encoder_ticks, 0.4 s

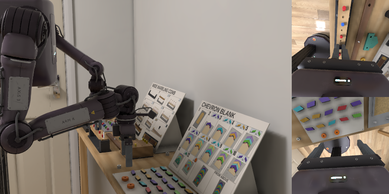R joints -12 1 -19 117 -9 -106 27, 360 -104 124, 0 0 -100, 0 -100 0, 110. L joints 86 94 -124 104 -53 -8 16, 288 483 83, 0 0 -100, 99 16 0, 8. Torso joints 851. Base. Camera 229 -1284 531, 16 97 -17, 99 -17 -1
1916,2062,1837,3383,1944,840,2358,110,3027,3122,637,3234,1446,1954,2235,8,851,0,0,2048

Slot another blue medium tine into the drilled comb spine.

1916,2062,1837,3383,1944,840,2358,110,3015,3107,626,3226,1471,1950,2239,20,851,0,0,2048
